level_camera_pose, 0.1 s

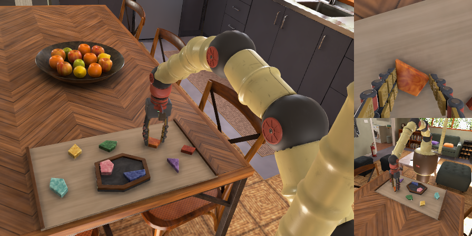R 18 802 962, 0 100 0, 97 0 24, 54. Camera 842, 8 58 81, 99 -13 0
R505700491500600500597500524054

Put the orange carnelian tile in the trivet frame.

R505700490500600500597500524048
